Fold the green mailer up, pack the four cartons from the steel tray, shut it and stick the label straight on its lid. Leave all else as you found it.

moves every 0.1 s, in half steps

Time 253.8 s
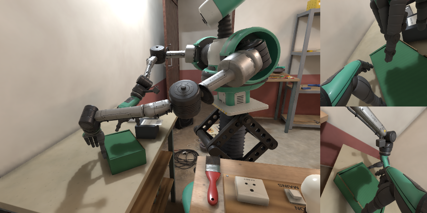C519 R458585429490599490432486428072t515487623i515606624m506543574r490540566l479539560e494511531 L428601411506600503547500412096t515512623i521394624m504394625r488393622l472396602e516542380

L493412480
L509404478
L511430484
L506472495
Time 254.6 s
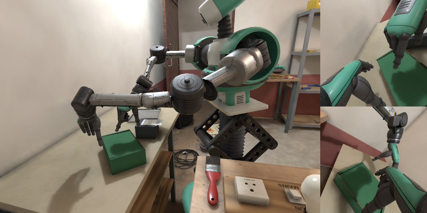C519 R458585429490599490432486428072t515487623i515606624m506543574r490540566l479539560e494511531 L429586408506600503547500412096t515512623i521394624m504394625r488393622l472396602e516536373

hold
hold
hold
hold
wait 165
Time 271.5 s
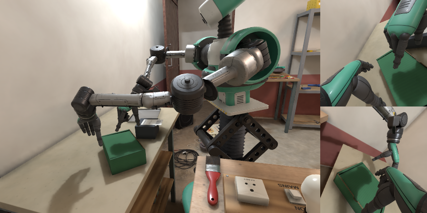C519 R458585429490599490432486428072t515487623i515606624m506543574r490540566l479539560e494511531 L429586408506600503547500412096t515512623i521394624m504394625r488393622l472396602e516536373

Re503538513
Re507572522
Re511590524
R500500503e515590516
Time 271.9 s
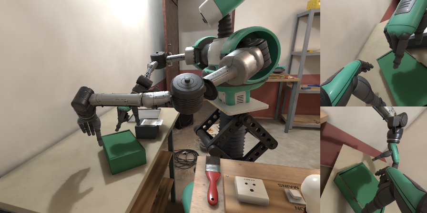C519 R458585429490599490432486428072t515487623i515606624m506543574r490540566l479539560e495522534 L429586408506600503547500412096t515512623i521394624m504394625r488393622l472396602e516536374

Re520592510
Re524586505
Re528588497
R503502500e531588488
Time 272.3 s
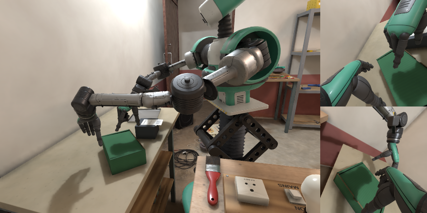C519 R458584429490599489432486428072t515487623i515606624m506543574r490540566l479539560e500539535 L429586408506600503547500412096t515512623i521394624m504394625r488393622l472396602e516536374

Re537586482
Re539582475
Re543580467
Re548578461
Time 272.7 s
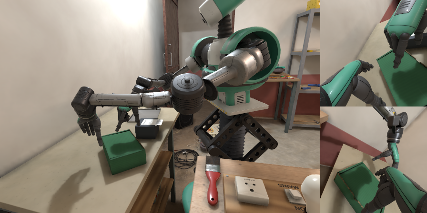C519 R458585429491599489432486428072t515487623i515606624m506543574r490540566l479539560e508556531 L429586408506600503547500412096t515512623i521394624m504394625r488393622l472396602e516536374

R500500500e552572453
R500502500503502500500e554568446
Re553558441
Re537536459
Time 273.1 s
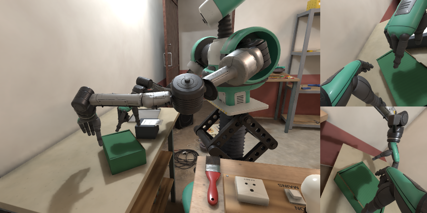C519 R458585429491599490431486429072t515487623i515606624m506543574r490540566l479539560e518570520 L429586408506600503547500412096t515512623i521394624m504394625r488393622l472396602e516536374

R500500500500500500500
hold
R501500502
hold
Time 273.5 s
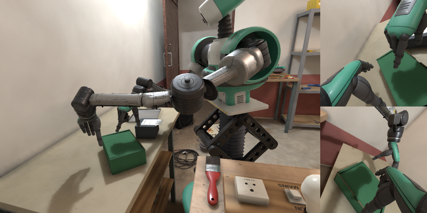C519 R458585429491599490431486429072t515487623i515606624m506543574r490540566l479539560e520572518 L429586408506600503547500412096t515512623i521394624m504394625r488393622l472396602e516536374

hold
hold
hold
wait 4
R530500520498514514500t500504501i500496501e524516532
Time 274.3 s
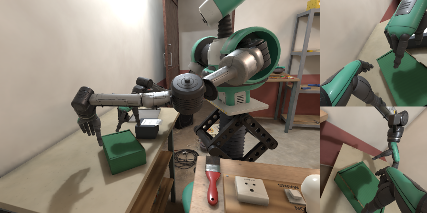C519 R458585429490599490431486429072t515488623i515606624m506543574r490540566l479539560e520572518 L429586408506600503547500412096t515512623i521394624m504394625r488393622l472396602e516536374

R560502539497528525500t500510502i500490502e554534554
R580502549496534534500t500511501i500489501
R580500549496536534500t500513500i500487500
R579502550497536532500t500511500i500488500
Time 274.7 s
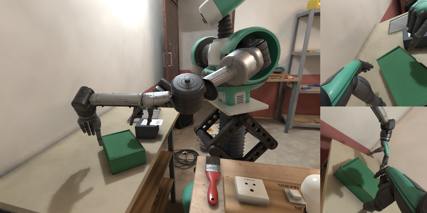C519 R470585438469595491422470445053t515500625i515593625m506543574r490540566l479539560e533579529 L429586408506600503547500412096t515512623i521394624m504394625r488393622l472396602e516536374

R578504549497536532500t500511500i500487500
R578504549497536532500t500513500i500487500
R578502549496536534500t500512500i500488500
R578502549496536534500t500510500i500489500e575506526
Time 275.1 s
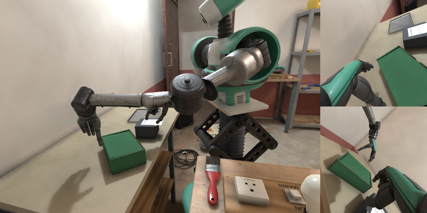C519 R486585450445584500420448469028t515516625i515575625m506543574r490540566l479539560e551584536 L429586408506600503547500412096t515512623i521394624m504394625r488393622l472396602e516536374

R576502547497536532500t500509500i500495500e567502522
R576504547497536532500t500507500i500496500e561500517
R575508548497536532500t501508498i501489498m500500499r500500499l500500499e557500512
R570518549496536534500t500501500i499498500m500501500l501500500e549500508
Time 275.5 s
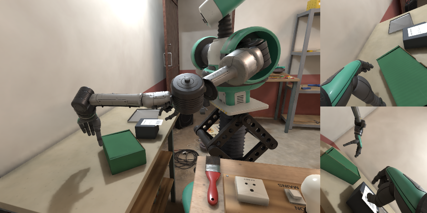C519 R500586460430570513429431489013t515526624i516565625m506543573r490540566l479539559e564584540 L429586408506600503547500412096t515512623i521394624m504394625r488393622l472396602e516536374

R559530548496538534500t500505499i500495499l501500500e540500500
R533552540496538534500t500499501i499504501m500500501l500500501e515504483
R505564529496534531500e484510469
R492548516499522521500e476510475
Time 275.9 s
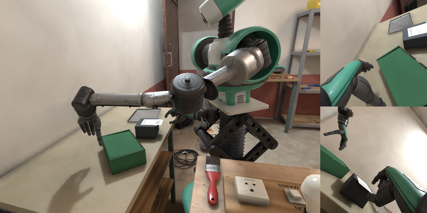C519 R505596468421554529445417507015t515526624i515568625m506543574r490540566l479539560e567584538 L429586408506600503547500412096t515512623i521394624m504394625r488393622l472396602e516536374

R494520505t500499500e486506485
hold
hold
hold
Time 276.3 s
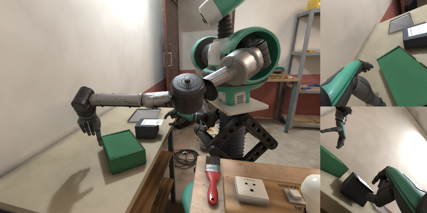C519 R504597468421553530447416508016t515525624i515569626m506543574r490540566l479539560e565585537 L429586408506600503547500412096t515512623i521394624m504394625r488393622l472396602e516536373

hold
hold
hold
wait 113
R478506504499502498500e505500496
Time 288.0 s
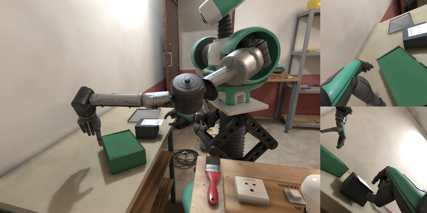C519 R504597468421553530446416508016t515525624i515569626m506543574r490540566l479539560e565585537 L429586408506600503547500412096t515512623i521394624m504394625r488393622l472396602e516536373

R458514507e508500494
R449512509499502498500e502500496
R460506508
R475500504
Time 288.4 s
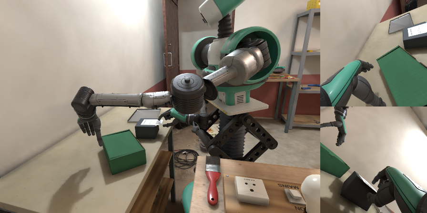C519 R495599470422554531446417509016t515525624i515569626m506543574r490540566l479539560e565585536 L429586408506600503547500412096t515512623i521394624m504394625r488393622l472396602e516536374

hold
hold
Rt500503500i500497500
Rt500505500i500495500
Rt500505500i500494500
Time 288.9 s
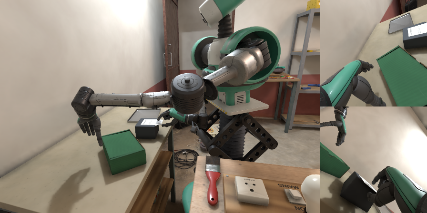C519 R495599470422554531446417509013t515527624i515566626m506543574r490540566l479539560e565585536 L429586408506600503547500412096t515512623i521394624m504394625r488393622l472396602e516536374

Rt500504500i500494500
Rt500504500i501494500
Rt500504500i501494500
Rt500504500i501494500
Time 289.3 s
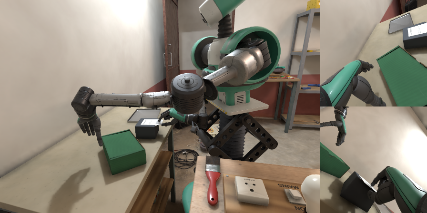C519 R495599470422554531446417509004t515532624i516559626m506543574r490540566l479539560e565585536 L429586408506600503547500412096t515512623i521394624m504394625r488393622l472396602e516536374

Rt499504500i500494500
Rt499504500i500494500
Rt500505500i500498499
Rt500505500i500499499
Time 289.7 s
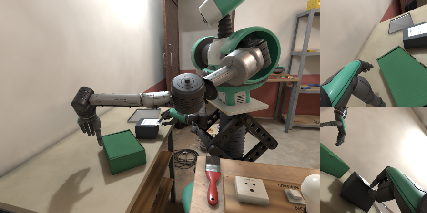C519 R495599470422554531446416509000t515536624i516555626m506543574r490540566l479539560e565585536 L429586408506600503547500412096t515512623i521394624m504394625r488393622l472396602e516536374

Rt500502500i500498499
Rt500504498i501491498m500500499l500500499
Rt501507497i502487496m500500497r500501498l501500497
Rt501511496i502485495r500500497
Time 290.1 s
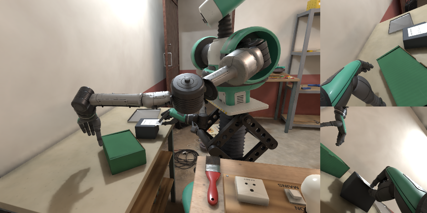C519 R495599470422554531446416509000t515538624i516554626m506543573r490540565l479539559e565585536 L429586408506600503547500412096t515512623i521394624m504394625r488393622l472396602e516536374

Rm500500497r500500497
Ri502487495m500500497r500500497l501500497
Rm500500497r500500497
Rm500500497r500500497
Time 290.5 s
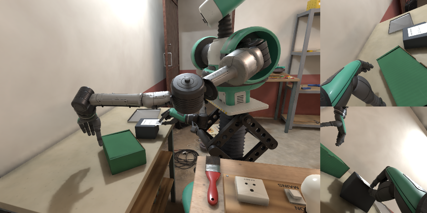C519 R495598470422554531446416509000t515538624i516553626m506543569r490540561l479539555e565585536 L429586408506600503547500412096t515512623i521394624m504394625r488393622l472396602e516536374

Rm500500497r500500497l500500498
hold
Rm500500497r500501498l500501498
hold
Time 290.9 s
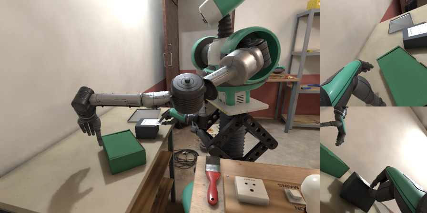C519 R495598470422554531446416509000t515539624i516553626m506543566r491540558l479539553e565585536 L429586408506600503547500412096t515512623i521394624m504394625r488393622l472396602e516536374

hold
Rm500501498r499501498l500501499
R500494500
R500478500
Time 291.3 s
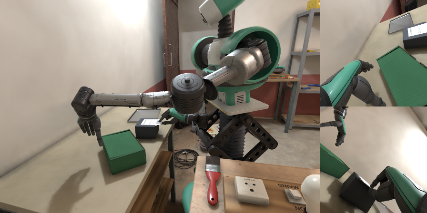C519 R495598470422554531446416509000t515539624i516553626m506544563r490541557l479541552e565585536 L429586408506600503547500412096t515512623i521394624m504394625r488393622l472396602e516536374

R500454500500496500500m500501499r500502499l500501499
R500426500502486499500
R497408492502478499500
R483408481502474499500
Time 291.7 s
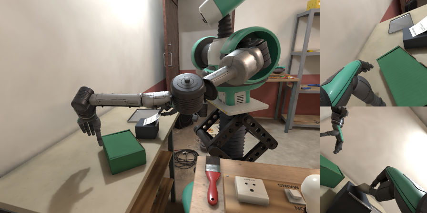C519 R494583469420555523444417503000t515540624i517551625m506545562r490543556l478542551e564584540 L429586408506600503547500412096t515512623i521394624m504394625r488393622l472396602e516536374

R464424462502474499500
R446452443502474499500e451502485
R437478430502474499500
R431494427502472499500
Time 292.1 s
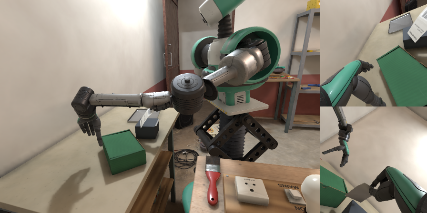C519 R483575456417555510444418492000t515540624i517551625m506545562r490543556l478542551e555584538 L429586408506600503547500412096t515512623i521394624m504394625r488393622l472396602e516536374

R431502427502472499500
R431504427502472499500
R433506425502472499500
R431506427502472499500e441488472
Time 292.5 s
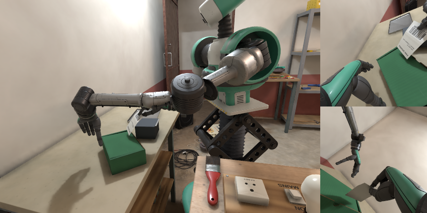C519 R471575443417556496446418481000t515540624i517551625m506545562r490543556l478542551e546583532 L429586408506600503547500412096t515512623i521394624m504394625r488393622l472396602e516536374

R430506425502472496500e440484471
R428506426502472496500e440482468
R440504438500476497500e453482471
R466504466
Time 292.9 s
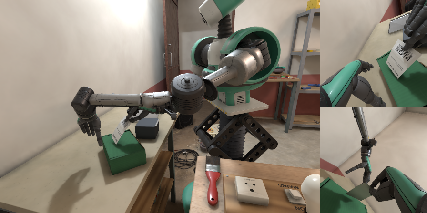C519 R457576427420557482449419470000t515540624i517551625m506545562r490543556l478542551e534580525 L429586408506600503547500412096t515512623i521394624m504394625r488393622l472396602e516536374

R489502489
hold
hold
hold
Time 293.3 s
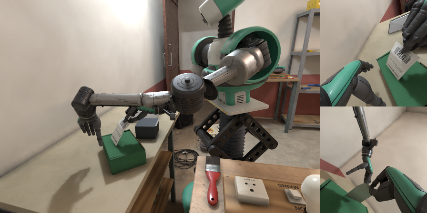C519 R457576426420557481449419470000t515540624i517551625m506545562r490543556l478542551e533579524 L429586408506600503547500412096t515512623i521394624m504394625r488393622l472396602e516536374

hold
hold
hold
hold
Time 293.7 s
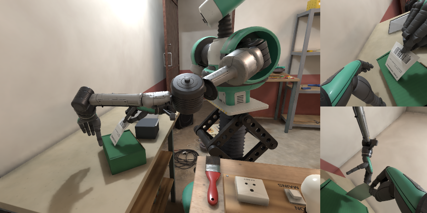C519 R456576426420558481449419470000t515540624i517551625m506545562r490543556l478542551e533579524 L429586408506600503547500412096t515512623i521394624m504394625r488393622l472396602e516536374

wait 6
R500498500
hold
hold
hold
hold
Rt502509497i502490497
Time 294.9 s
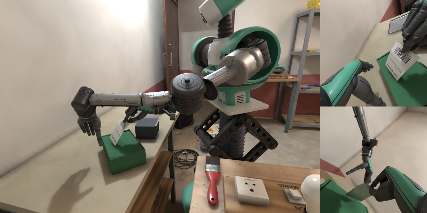C519 R456576426420558481449419470000t515540624i517551625m506545562r490543556l478542551e533579524 L429586408506600503547500412096t515512623i521394624m504394625r488393622l472396602e516536374

hold
hold
hold
hold
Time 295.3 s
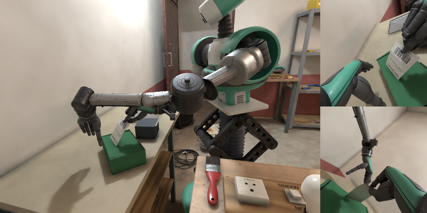C519 R456576426420558481449419470000t515540624i518550625m506545562r490543556l478542551e533579524 L429586408506600503547500412096t515512623i521394624m504394625r488393622l472396602e516536374

hold
hold
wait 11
Rt503510496i501491496
hold
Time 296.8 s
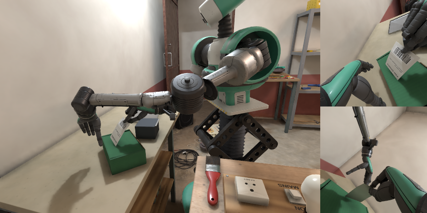C519 R456576426420558481449419470000t516539624i518549625m506545562r490543556l478542551e533579524 L429586408506600503547500412096t515512623i521394624m504394625r488393622l472396602e516536374

hold
Ri500494497
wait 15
Ri501495498
hold
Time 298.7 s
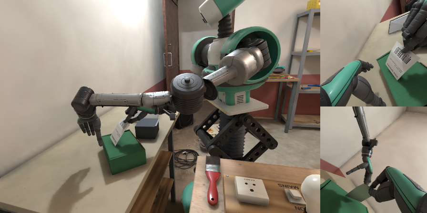C519 R456576426420558481449419470000t516538624i517549625m506545562r490543556l478542551e533579524 L429586408506600503547500412096t515512623i521394624m504394625r488393622l472396602e516536374

hold
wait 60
Rt502512496
hold
hold
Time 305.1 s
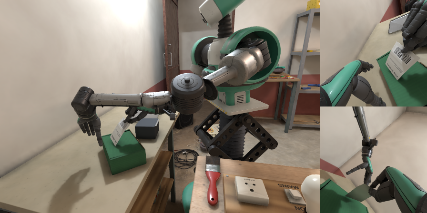C519 R456576426420558481449419470000t515539624i517549625m506545562r490543556l478542551e533579524 L429586408506600503547500412096t515512623i521394624m504394625r488393622l472396602e516536374

hold
hold
hold
hold
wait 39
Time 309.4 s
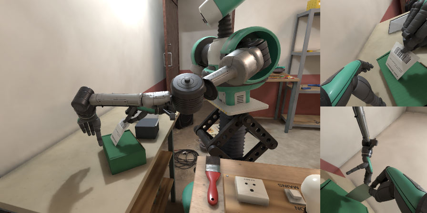C519 R456576426420558481449419470000t515539624i517549625m506545562r490543556l478542551e533579524 L429586408506600503547500412096t515512623i521394624m504394625r488393622l472396602e516536374

R496508498488504504500
R491516494476508508500
R491522492469510512500
R491520492469510512500 L504500499t500492502i500506501m500503500r500503500l500502501
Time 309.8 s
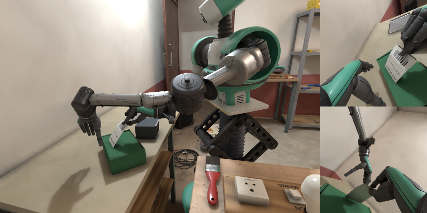C519 R455579425417551477452414483000t515539624i517549625m506545562r490543556l478542551e536581521 L429586408506600503547500412096t515512623i521394624m504394625r488393622l472396602e516536374

R500524497478508507500 L531502494498494504500t500487502i500511501m500509500r500509500l500506503
R507526502 L563506490495486506500t500484501i500514501m500512500r500511500l500510505
R515534506 L585508486495482506500t500488500i500512500m500512500r500511500l500511505
R518540507 L586508487496482508500t500491500i500512500m500512500r500511500l499512503
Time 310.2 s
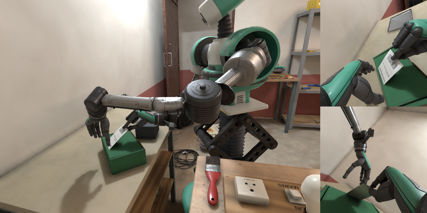C519 R455584425415546475454411494000t515539624i517549625m506545562r490543556l478542551e538582519 L438587406502600501554499416074t515496625i521409626m504405625r488405622l473407608e527540360

R516546508 L560504492498488504500t500489500i500511500m500512500r500511500l500511501
R513544507 Lt500487500i500512500m500512500r500511500l500511500
R508530507 L502498503t500489500i500512500m500512500r500512500l500510500
R502514503 L497502502500500500500t500491500i500505500m500512500r500512500l500505500
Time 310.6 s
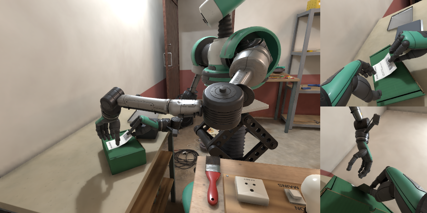C519 R458592427415546476454412494000t515539624i517549625m506545562r490543556l478542551e540583520 L446587405500600500558500419045t515483625i521424626m504421626r488419622l473422609e535540353

Lt500498500i500505500m500505500r500506500l500504500
Lt500497500m500504500r500506500
Lt500495498i500505499m500502499
L495502514t500499500i500501500m500501500
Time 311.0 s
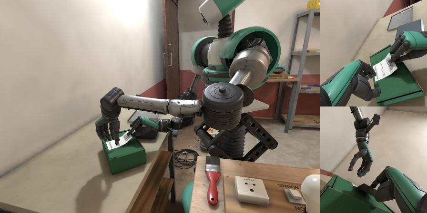C519 R458592427415546476454412494000t515539624i517550625m506545562r490543556l478542551e540583520 L446587405500600500559500419034t515478624i521429625m504428625r488428622l473426609e535540353

Rt503512495 L487508543t500499500m500501500
L481522565
L484540568
L490548550
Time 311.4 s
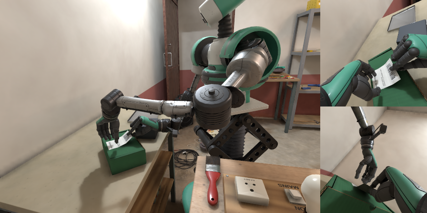C519 R458592427415546476454412494000t516539623i517550625m506545562r490543556l478542551e540583520 L443592416500600500558500419033t515477624i521429626m504429625r488429622l473426609e530543359

L497544525
L499530506t500501500
hold
hold
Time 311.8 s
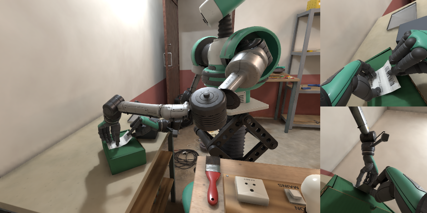C519 R458593426415546476454412494000t516539623i517550625m506545562r490543556l478542551e540583520 L442597419500600500559500419033t515477624i521429626m504429625r488429622l473426609e529545362

L502512499
hold
hold
Rt501507498i500497499
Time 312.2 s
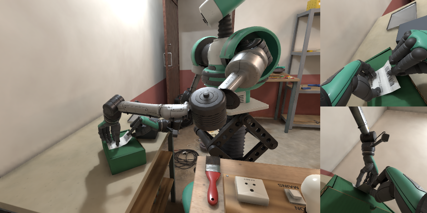C519 R458592426415546476454412494000t516539623i517550625m506545562r490543556l478542551e540583520 L442597419500600499559500419033t515478624i521429626m504429625r488429622l473426609e529545362

Rt500501500i500499500
Rt500499500i500501500
Rt500499500i500502501 Lt500500501
Rt500499500i500503501
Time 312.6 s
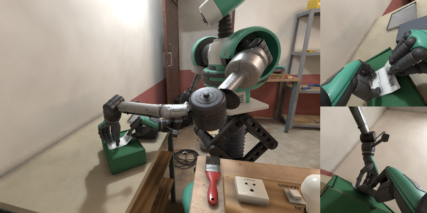C519 R458592426415546476454412494000t516536624i517550625m506545562r490543556l478542551e540583520 L442597419500600500559500419033t515478624i521430625m504429625r488429622l473426609e529545362

Rt500499499 Li500499500
Rt500493499i499510500m500499504r500499502l500499501
Rt500488499i498513500m500499506r500498506l501498505 Lm501499500
Rt499487499i498511499m500499504r500499505l500499504
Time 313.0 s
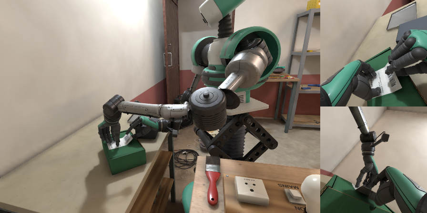C519 R458592427415546476454412494009t515528624i516559626m506544566r490542558l478541552e540583520 L442597419500600499559500419033t515478625i521429625m504429625r488429622l473426609e529545362

Rt500490500m500498505r500499503l501498504 Lt500499500
Rm500499504r500500502l501498503 Lm500499501
Rm500499504r500500502
Rt501500500r500500502l500500502 Lt500499499
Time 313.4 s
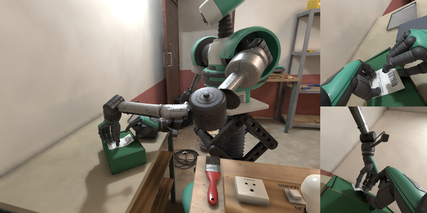C519 R458592427415546476454411494020t514519624i515565625m506543571r490541562l479538557e540583520 L442597419500600500559500419033t515478625i521429625m505429625r488429622l473426609e529545362

Rt501501500m500500502r500500502
Rt501501500r500500502l500500501
Rt501502501m500501502r500500502l500500501 Lm499499501
Rt501502501
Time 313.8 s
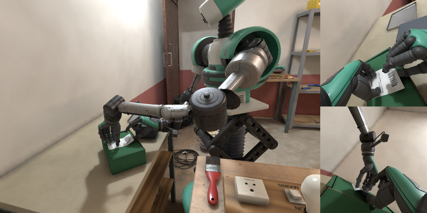C519 R458592427415546476454412494018t515521624i515565625m506543573r490541565l479538559e540583520 L442597419499600500558500419033t515477624i521429625m504430625r488429622l473426609e529545362

Rt501502501r500499501l500501501
Rt501502500 Lm500498501
hold
Rt501501500
